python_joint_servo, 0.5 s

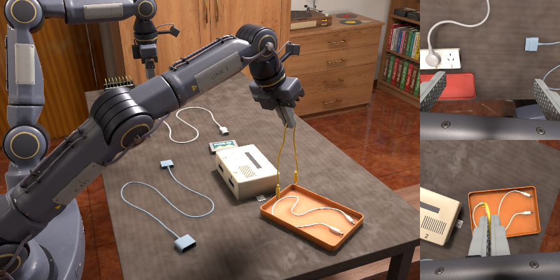R joints -20 58 9 23 -29 81 -14, 706 -47 254, 41 10 -91, 52 -84 14, 2. L joints 6 8 -2 81 -19 88 -8, 418 368 241, 0 0 -100, 0 -100 0, 110. Torso joints 494. Camera 353 -879 689, 17 86 -47, 98 -21 -4
right.servo_j([-0.353, 1.007, 0.148, 0.408, -0.500, 1.420, -0.244])
right.gripper.move(0.002)
left.servo_j([0.113, 0.140, -0.039, 1.417, -0.340, 1.532, -0.147])
left.gripper.move(0.110)
torso.move(0.494)

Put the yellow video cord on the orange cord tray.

right.servo_j([-0.346, 1.006, 0.146, 0.425, -0.502, 1.397, -0.249])
right.gripper.move(0.000)
